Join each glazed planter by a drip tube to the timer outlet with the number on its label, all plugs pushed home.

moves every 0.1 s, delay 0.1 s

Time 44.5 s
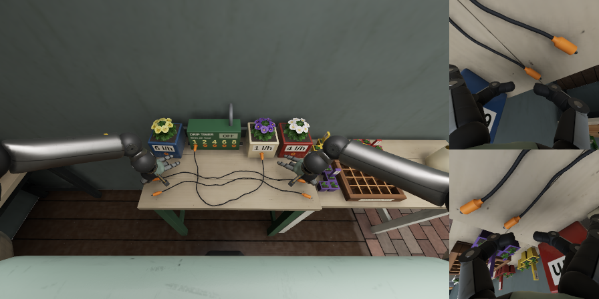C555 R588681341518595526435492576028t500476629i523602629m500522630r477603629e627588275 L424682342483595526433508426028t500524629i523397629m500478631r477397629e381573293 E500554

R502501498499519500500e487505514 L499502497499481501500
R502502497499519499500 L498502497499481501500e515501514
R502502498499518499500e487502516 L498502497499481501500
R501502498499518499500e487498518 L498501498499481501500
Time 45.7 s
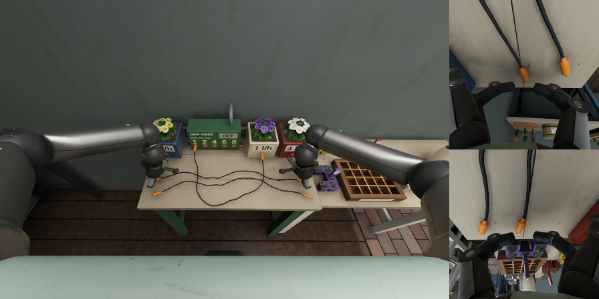C555 R590683339530595509484496599028t500476629i523602629m500522630r477603629e618588286 L422684340470595509483504402028t500524629i523397629m500478631r477397629e391577300 E500554

R500499499
R501503499500502500500e497499503 L499504500500499500500
R503510499500506500500e495497507 L498512502500496500500
R503515499500507500500e493500507 L498516503500495500500
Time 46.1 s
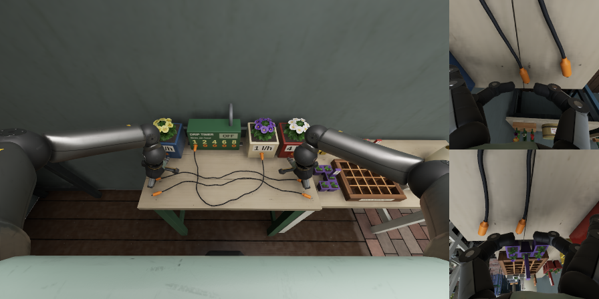C555 R590686339530595508488496599028t500476629i523602629m500522630r477603629e617588288 L421687341470595508486504401028t500524629i523397629m500478631r477397629e392578300 E500554

R503516499500506500500 L499515502500497500500
R502514499501504500500 L500512501
R501512499 L499511499500499500500
R500507499 L500506499
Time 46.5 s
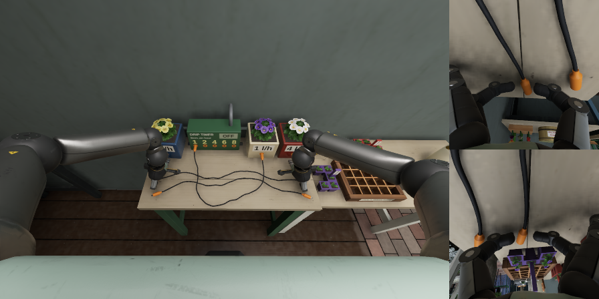C555 R591692339531595506494495600028t500476629i523602629m500522630r477603629e615590288 L421693342469595507489504401028t500524629i523397629m500478631r477397629e395581300 E500554

R500502498500500500500 L500502499
R499501499t500500501 Li500501501
L500501499
Rt500499502
